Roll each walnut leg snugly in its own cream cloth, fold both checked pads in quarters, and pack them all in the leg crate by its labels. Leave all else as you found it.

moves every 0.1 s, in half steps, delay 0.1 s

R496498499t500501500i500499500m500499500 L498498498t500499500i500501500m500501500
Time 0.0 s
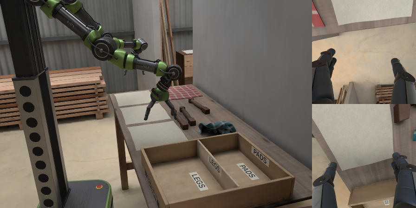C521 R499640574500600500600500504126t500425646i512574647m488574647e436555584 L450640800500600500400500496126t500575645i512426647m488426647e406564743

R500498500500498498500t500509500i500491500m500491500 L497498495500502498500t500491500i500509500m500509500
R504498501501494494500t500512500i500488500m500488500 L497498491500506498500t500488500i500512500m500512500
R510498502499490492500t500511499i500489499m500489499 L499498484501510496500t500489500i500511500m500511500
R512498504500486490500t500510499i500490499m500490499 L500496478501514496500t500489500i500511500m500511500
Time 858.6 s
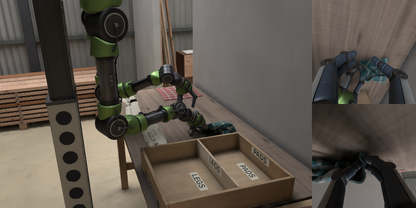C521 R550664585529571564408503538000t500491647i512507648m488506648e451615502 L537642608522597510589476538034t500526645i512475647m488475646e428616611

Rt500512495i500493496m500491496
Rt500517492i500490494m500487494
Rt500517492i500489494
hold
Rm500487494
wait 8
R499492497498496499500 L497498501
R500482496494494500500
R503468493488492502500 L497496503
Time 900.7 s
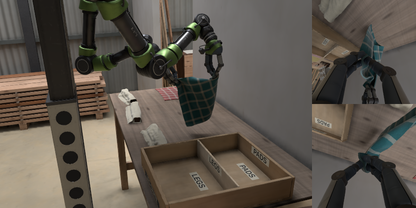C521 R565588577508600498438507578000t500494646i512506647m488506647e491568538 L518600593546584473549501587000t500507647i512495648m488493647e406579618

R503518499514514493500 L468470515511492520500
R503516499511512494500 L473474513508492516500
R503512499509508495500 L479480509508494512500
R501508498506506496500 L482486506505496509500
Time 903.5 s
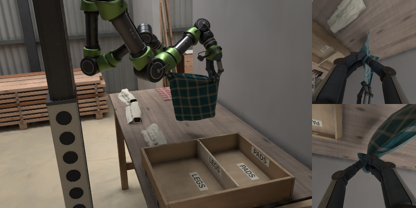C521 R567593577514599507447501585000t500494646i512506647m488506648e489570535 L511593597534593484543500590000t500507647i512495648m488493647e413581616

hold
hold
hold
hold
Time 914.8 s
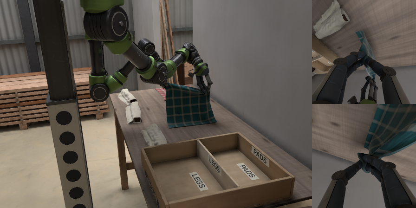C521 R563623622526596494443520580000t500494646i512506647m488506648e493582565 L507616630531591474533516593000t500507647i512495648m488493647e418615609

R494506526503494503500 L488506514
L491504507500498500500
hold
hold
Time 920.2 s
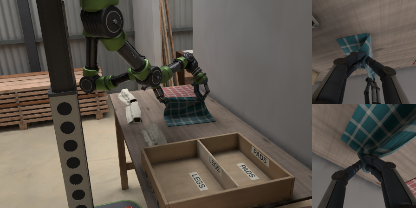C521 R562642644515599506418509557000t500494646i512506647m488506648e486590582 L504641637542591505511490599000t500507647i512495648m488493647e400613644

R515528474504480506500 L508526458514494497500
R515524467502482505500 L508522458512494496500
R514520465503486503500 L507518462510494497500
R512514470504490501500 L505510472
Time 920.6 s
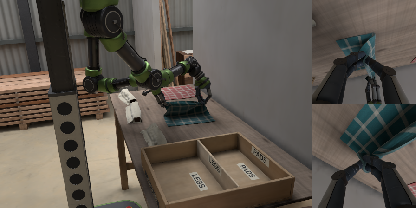C521 R564647641511599509412505547000t500494646i512506647m488506648e487592578 L506646631543589513507482598000t500507647i512495648m488493647e405614645

R508510475502492501500 L501506481503498499500
L500502489503500499500
L498500495
hold
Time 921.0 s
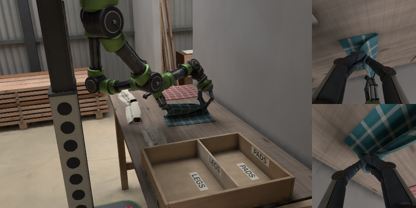C521 R566649637509599511410504543000t500494646i512506647m488506648e486595574 L507647627544588517505479598000t500507647i512495648m488493647e408614644

hold
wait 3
R500500496500498500500 L497500497
R501502492 L499504493501502498500
R506502485502496501500 L498510488503504499500
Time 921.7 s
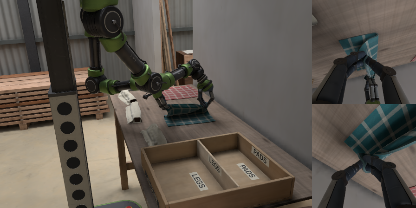C521 R566650636509599511409503542000t500494646i512506647m488506648e486595574 L507648627544588517505478597000t500507647i512495648m488493647e408614644

R507504481502494501500 L500516485504508500500
R509506478501492503500 L501520481504508500500
R510508476501490503500 L503524477507510499500
R510510476501488503500 L502524475507510499500
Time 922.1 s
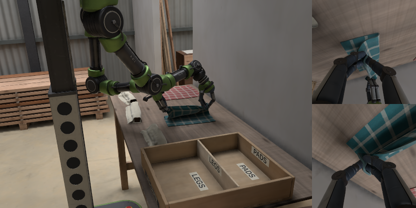C521 R567651633507599512408502538000t500494646i512506647m488506648e486596572 L508651625545587518509476597000t500507647i512495648m488493647e409614644

R509512478503488503500 L502526475507510499500
R507514481502490501500 L502526475507510499500
R509516484502490501500 L502526475507512499500
R508518486500490500500 L501526477507512499500
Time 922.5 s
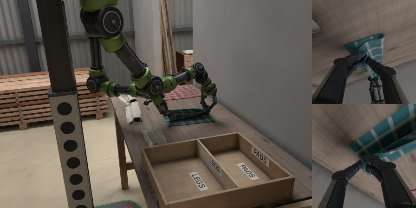C521 R569653630504599513405500532000t500494646i512506647m488506648e487597569 L509655621547586519514471595000t500507647i512495648m488493647e410614644

R507518488500490500500 L501526477505510498500
R507522488500490500500 L503526475506510496500
R506524490501490498500 L503524475506510496500
R506524491501490498500 L503522475508510497500
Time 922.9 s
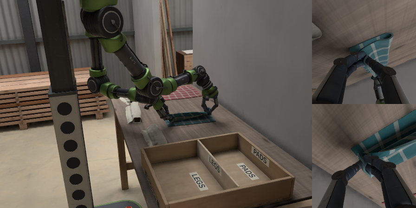C521 R570657628503599513404499526000t500494646i512506647m488506648e487598567 L510660617550585519519467593000t500507647i512495648m488494647e411615644

R503522493501490498500 L500520478505508498500
R502518494 L499518482504506500500
R501512496500496500500 L499512487503504499500
R503506499
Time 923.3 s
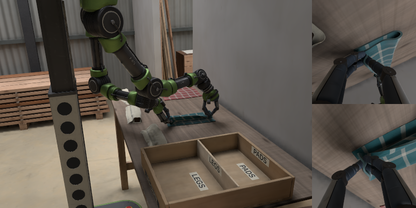C521 R570661627503599514402500521000t500494646i512507647m488506648e487599566 L511663614552583520522464591000t500507647i512495648m488494647e413615643

R502500501501498498500 L497502497
hold
hold
hold
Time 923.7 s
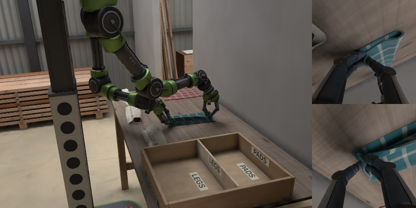C521 R571662627503599514402500520000t500494646i512507647m488506648e487599566 L511664613552583520523464590000t500507647i512495648m488494647e413615642

R498498499500500500500 L498498499
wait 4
R502496501t500511494i500492496m500490495 L496500500t500489494i500509496m500508496
R502498501t500500497i500501498m500500497 Lt500498497i500500498m500500498
R502498501501498498500t500489499i500509499m500510499 Lt500507499i500492499m500493499
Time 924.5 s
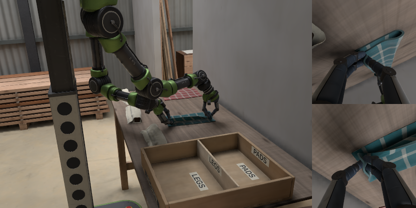C521 R570662627502599513402499520000t500494646i512507647m488506648e487599566 L511664613552583520523464590000t500507647i512495648m488494647e413615642

R500500500t500487500i500511500m500511499 L498500499t500509499i500490499m500492499
Rt500487501i500511501m500511500 Lt500509500i500490500m500492500
R497502497500496500500t500494501i500506501m500505500 L501500498t500505500i500495500m500496500
Rt500499500i500502500 Lt500501500
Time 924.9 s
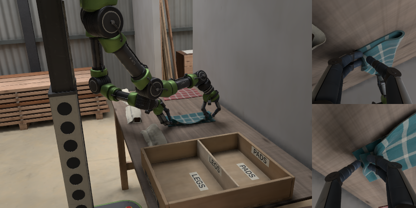C521 R571662627503599514402500519018t500482645i512516646m488517646e487599566 L511664613552583520523464590011t500515645i512487646m488487646e413615642

R500500496500496500500 L500500496
R501498496500494500500 L499498493
R506498496500494500500 L499498487
R508496497500494500500 L499496482
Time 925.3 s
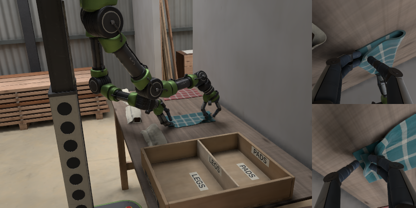C521 R571662626502599514401500517021t500481645i512518646m488519646e487599565 L511664613552583520523464590014t500516645i512485646m488485646e414615642

R510496496500494500500 L500496478
R512496496500494500500 L498496478500502500500
R512494496500494500500 L498492478497502501500
R512488496500494500500 L497488480495504502500
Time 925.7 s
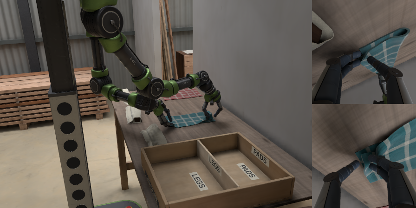C521 R573662626502599514401500513021t500481645i512518646m488519646e488598565 L511663610552583520523464590014t500516645i512485646m488485646e415615641

R510484496500494500500 L499484482492504503500
R510480496 L498482484492504503500
R508482497501496498500 L497484486
R507484499 L498486488495502502500
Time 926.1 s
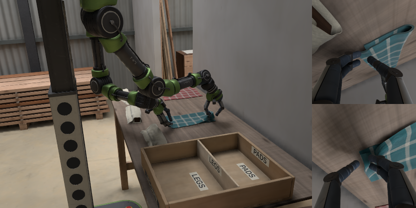C521 R575660625501599514400500510021t500481645i512518646m488519646e489598565 L511661606551584516526467591014t500516645i512485646m488485646e415615641

hold
hold
hold
hold
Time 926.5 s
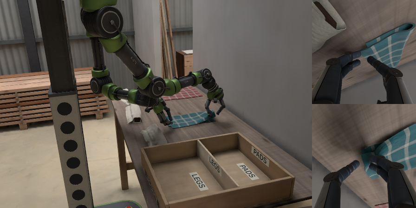C521 R576658625501599514400500509021t500481645i512518646m488519646e490597565 L511660605550585514527470591014t500516645i512485646m488485646e416615640

hold
hold
R497498501
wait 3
R498498499499500502500 L498498499501504503500t500503500i500497500m500497500
R497500501 L500496500503510503500
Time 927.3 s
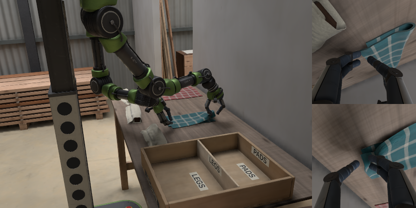C521 R576658626501599514400500509021t500481645i512518646m488519646e490597565 L511660605550585514527470591014t500516645i512485646m488485646e416615640

R496502500497500501500 L500494500501516507500
R495504502497498503500 L502494501503524510500
R495504502497498503500 L501494503503530514500
R494506504494498504500 L503494503505536515500
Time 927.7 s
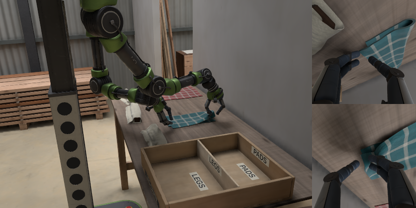C521 R576659626500599513400499508021t500481645i512518646m488519646e490597566 L511659605548587510535470589020t500519645i512482646m488482646e414615641

R492506503 L503494503506538517500
R494508504494498504500 L506494502506540517500
R494506504494498504500 L504496501506540517500
R494506504494498504500 L506496502506540517500
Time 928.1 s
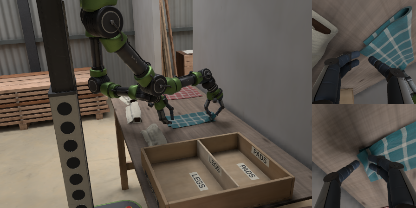C521 R575660627498599510400497507021t500481645i512518646m488519646e492595568 L512659605541591504556472578020t500519645i512482646m488482646e412615643

R494508504494498504500 L506498502506540517500
R495508502494498504500 L506500500507540516500
R497508503 L506504500509540515500
R495508502494498504500 L506508500510540513500
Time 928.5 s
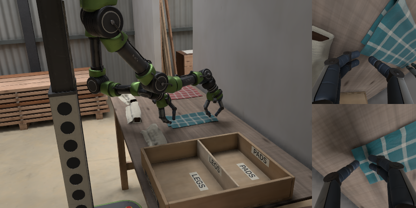C521 R574661627495600506400495506021t500481645i512518646m488519646e493593570 L513659606531595499575477562020t500519645i512482646m488482646e410615643

R495508502 L506510500510542513500
R497508503494498504500 L504514500510540513500
R497508503 L504516500510538513500
R497506503497498503500 L504516501511532511500
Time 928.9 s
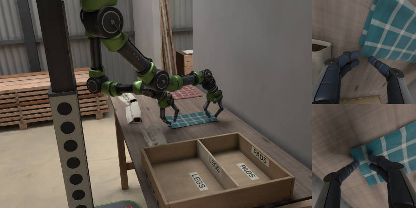C521 R574663628493600503400493505021t500481645i512518646m488519646e495591572 L514660606523597498589480541020t500519645i512482646m488482646e410615642

R496506500497500503500 L504514501507526509500
R497502501 L502510501506518507500
R498500499497500501500 L501506498503510503500
R498500499
